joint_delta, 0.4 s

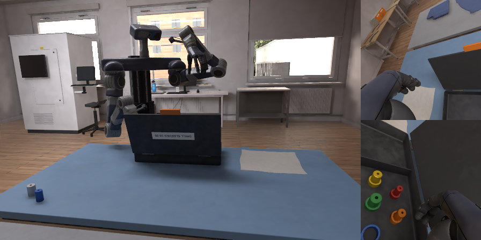R joints 51 9 -57 123 15 -91 -8, 413 -142 94, 1 0 -100, 93 37 1, 37, tips 15 21 125, 24 73 125, 6 73 126, -10 40 66, -22 40 58. L joints 33 105 -45 95 74 -115 55, 465 135 444, 0 0 -100, -100 0 0, 96, tips 15 12 123, 21 -106 124, 4 -106 125, -13 -107 122, -28 -104 102. Torso joints 579. Base. Camera 1601 -458 470, -89 40 -21, 41 91 -3

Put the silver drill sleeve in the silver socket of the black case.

R679444634527678376165501t500500500i500500500m500500500r500500500l501499501 L499500499499499501500500 B500500500
